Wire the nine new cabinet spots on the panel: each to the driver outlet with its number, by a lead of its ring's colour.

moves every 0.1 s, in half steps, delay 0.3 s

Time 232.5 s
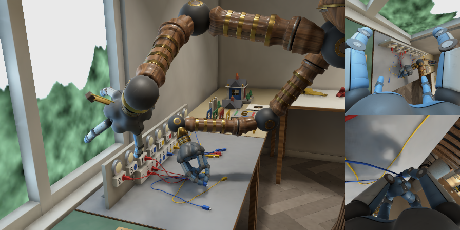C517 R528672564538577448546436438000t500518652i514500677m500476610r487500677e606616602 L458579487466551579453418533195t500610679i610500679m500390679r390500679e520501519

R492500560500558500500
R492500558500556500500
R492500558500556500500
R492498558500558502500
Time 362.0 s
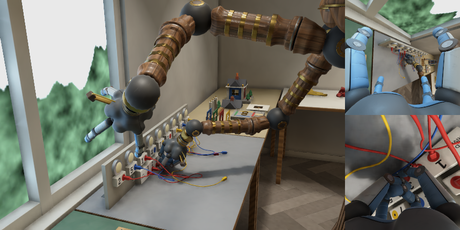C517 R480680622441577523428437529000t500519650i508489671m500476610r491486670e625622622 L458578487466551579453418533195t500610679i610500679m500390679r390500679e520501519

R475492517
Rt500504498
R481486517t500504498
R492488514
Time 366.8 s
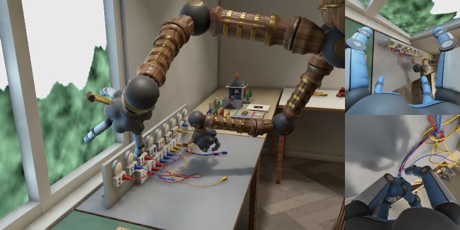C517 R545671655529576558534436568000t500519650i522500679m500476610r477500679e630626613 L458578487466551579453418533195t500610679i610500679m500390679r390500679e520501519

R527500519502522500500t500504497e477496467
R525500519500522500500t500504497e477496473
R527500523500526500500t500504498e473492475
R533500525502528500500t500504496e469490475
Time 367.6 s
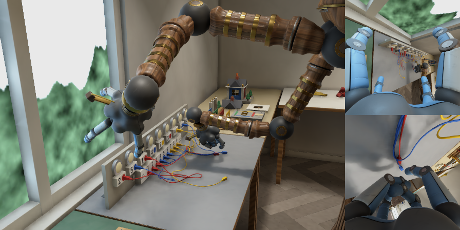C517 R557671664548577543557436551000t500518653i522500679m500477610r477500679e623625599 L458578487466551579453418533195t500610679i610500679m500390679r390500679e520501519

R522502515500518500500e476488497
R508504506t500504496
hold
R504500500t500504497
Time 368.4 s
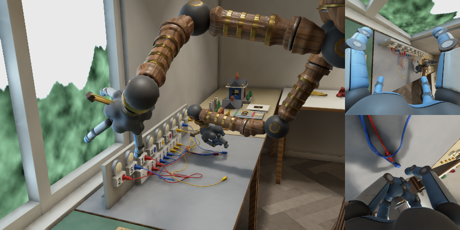C517 R565672669556577531567436537000t500518652i522500679m500476609r477500679e616622595 L458578487466551579453418533195t500610679i610500679m500390679r390500679e520501519

R502512502500506500500t500505493
R502526502500512498500
R502538504500516498500t500505493
R502546504500514500500
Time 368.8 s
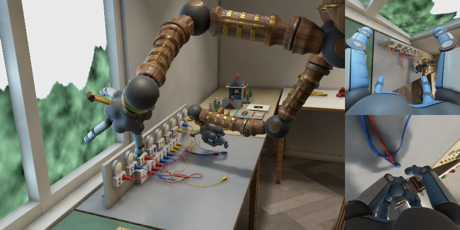C517 R565673669556577531568436537000t500518654i522500679m500477610r477500679e616622595 L458578487466551579453418533195t500610679i610500679m500390679r390500679e520501519

R502536502500508502500
R504520500t500504496
R504508500t500504497
hold
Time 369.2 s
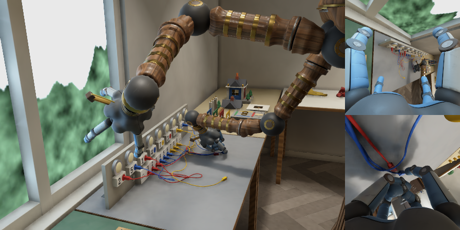C517 R565681669560576525570435530000t500519650i522500679m500476610r477500679e612620597 L458578487466551579453418533195t500610679i610500679m500390679r390500679e520501519

R502500500t500504497r501499499
Rt500504497
Rt500504498r501499499
Rt500504496i500499500
Rt500505493r509500499
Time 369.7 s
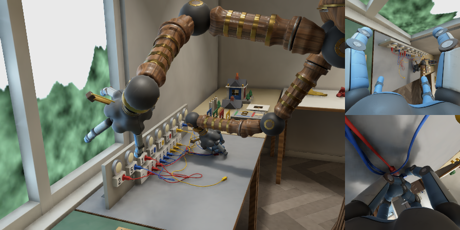C517 R565684669560576524571435529000t500518652i522500679m500476609r478500679e612620597 L458578487466551579453418533195t500610679i610500679m500390679r390500679e520501519

Ri491499499r512500496
Ri487499496r513500496
Rt500504495r514500494
Rr514500493
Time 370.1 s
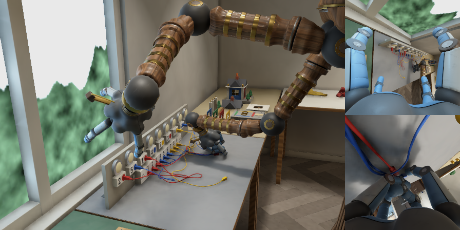C517 R565684669560576524571435529000t500518653i522501679m500476610r480500678e612620597 L458578487466551579453418533195t500610679i610500679m500390679r390500679e520501519

Rr514501492
Ri491499496r513501493
Rt500504497i490499495r511501494
hold
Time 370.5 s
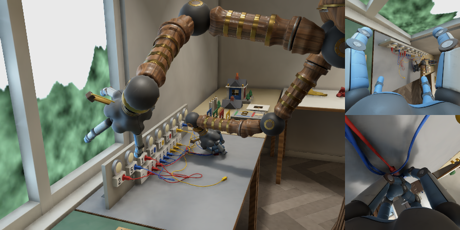C517 R565684669560576524571435529000t500519650i517501679m500476610r489500676e612620597 L458578487466551579453418533195t500610679i610500679m500390679r390500679e520501519

Rt500504498
hold
hold
hold
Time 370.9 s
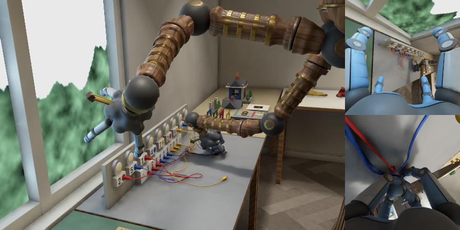C517 R565684669560576524571435529000t500518652i518501679m500476609r490500676e612620597 L458578487466551579453418533195t500610679i610500679m500390679r390500679e520501519

R502490500
R502480500
R502468500
R504460500
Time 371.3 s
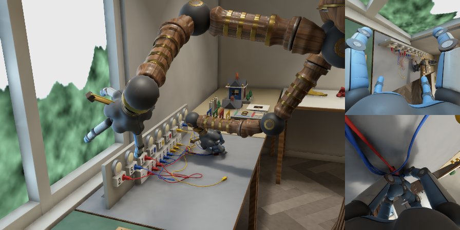C517 R565684669560576524571435529000t500518653i518501679m500476610r490500676e612620597 L458578487466551579453418533195t500610679i610500679m500390679r390500679e520501519

R502466500
R502476500
hold
R502496502
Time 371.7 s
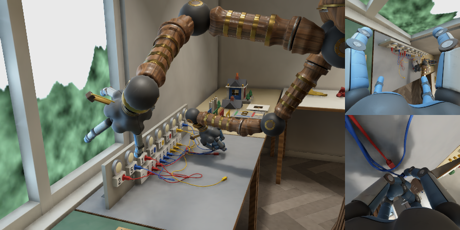C517 R565677669559577524571436529000t500518653i518501679m500476610r490500676e612620597 L458578487466551579453418533195t500610679i610500679m500390679r390500679e520501519

hold
hold
hold
Rt500505493i482499490r518500488
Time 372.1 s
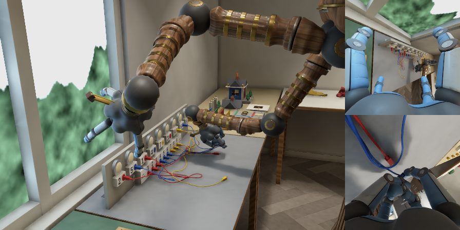C517 R565674669560576524571436529000t500518654i518501679m500476610r490500676e612620597 L458578487466551579453418533195t500610679i610500679m500390679r390500679e520501519

Ri481499489
hold
hold
Rr517501489
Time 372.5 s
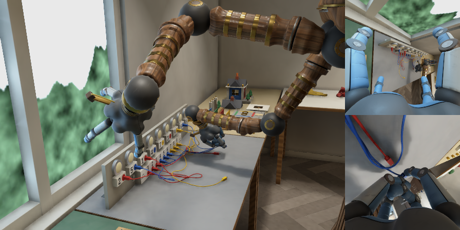C517 R565674669560576524571435529000t500518652i518501679m500476610r491500676e612620597 L458578487466551579453418533195t500610679i610500679m500390679r390500679e520501519

hold
Rt500504497
hold
hold
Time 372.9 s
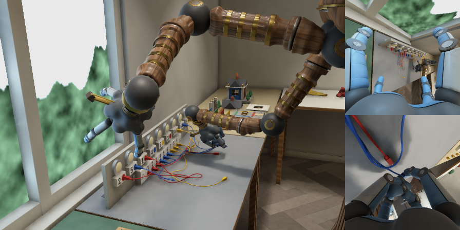C517 R565674669560576524571435529000t500519651i518501679m500476610r491499676e612620597 L458578487466551579453418533195t500610679i610500679m500390679r390500679e520501519

hold
hold
R496486494500494500500e490496486
R484472485500484500500e491496472
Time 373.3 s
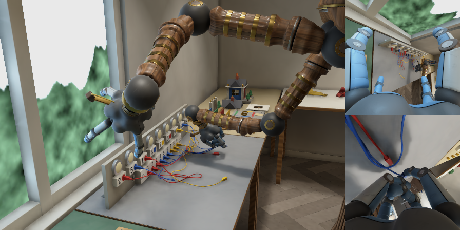C517 R565674669560576524571435529000t500518653i518501679m500476610r491499676e612620597 L458578487466551579453418533195t500610679i610500679m500390679r390500679e520501519

R467472469500466500500e499502458
R455480458500450500500e515510456
R449484454502444500500
R447484454500444500500
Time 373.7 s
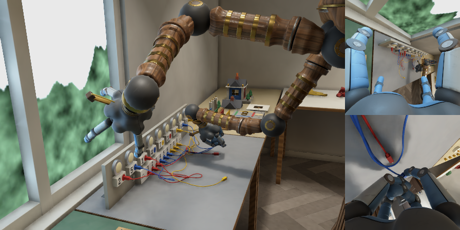C517 R563671668558576528569436533000t500518652i518501679m500476610r491499676e611620593 L458578487466551579453418533195t500610679i610500679m500390679r390500679e520501519

R449484456500444500500
R449484458500444500500
R449484456500444500500
R449484456500444500500
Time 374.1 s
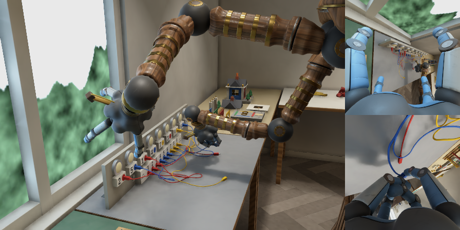C517 R551667658542576549550436558000t500518652i518501679m500476610r491499676e618624585 L458578487466551579453418533195t500610679i610500679m500390679r390500679e520501519

R451484458500444500500
R451482460498444502500
R451482460498444502500
R451484460500444502500
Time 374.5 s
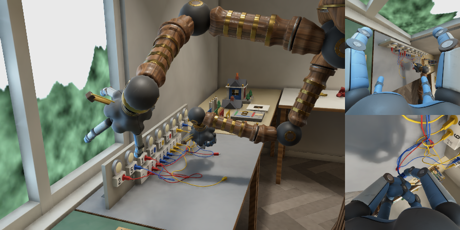C517 R538664649518576562520435573000t500518653i518501679m500476610r491499676e627627583 L458578487466551579453418533195t500610679i610500679m500390679r390500679e520501519

R451484462500444502500
R451482462500444500500
R449482462500444500500
R449484464498444502500
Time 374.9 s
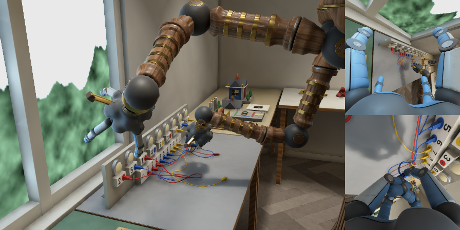C517 R526660639490576564487436575000t500518652i518501679m500476610r491499676e634630584 L458578487466551579453418533195t500610679i610500679m500390679r390500679e520501519

R449484464498442502500
R449482466500442502500
R449482468500444502500
R447486468498446502500
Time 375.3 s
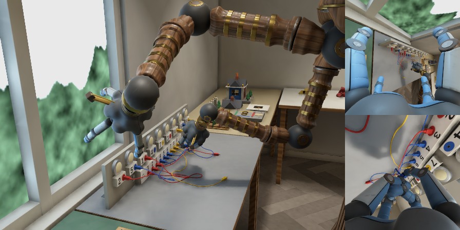C517 R513657630464577553456436563000t500518652i518501679m500476610r491499676e639631585 L458578487466551579453418533195t500610679i610500679m500390679r390500679e520501519

R443504480498454502500
R440522496498466500500
R452526508498482500500
R470516511
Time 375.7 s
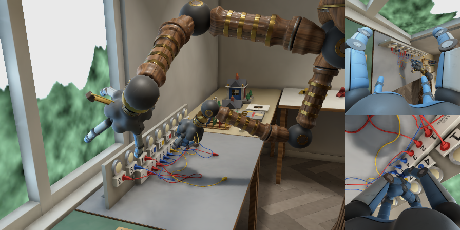C517 R500653621445577534434436539000t500518653i518500679m500476610r491499676e638631586 L458578487466551579453418533195t500610679i610500679m500390679r390500679e520501519

R486508510
R494500506
hold
hold
